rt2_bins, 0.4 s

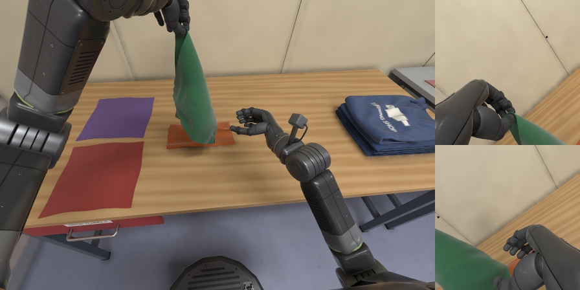R 478 -109 1012, 45 86 -26, 89 -46 0, 46, tips 15 17 124, 21 77 125, 4 78 125, -13 78 122, -27 80 109. L 525 22 1242, 47 -15 -87, -84 23 -49, 0, tips 16 -46 122, 22 -57 125, 4 -55 124, -13 -51 122, -28 -53 110. Base. Head -6 49. Camera 86 -9 1389, 63 -7 -77, -10 -99 0

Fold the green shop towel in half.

0 128 128 128 128 128 128 133 128 128 128 128 128 128 128 128 128 128 128 128 128 128 128 124 130 128 114 120 93 255 128 128 128 128 128 128 128 128 128 128 128 128 128 128 128 128 128 128 128 128
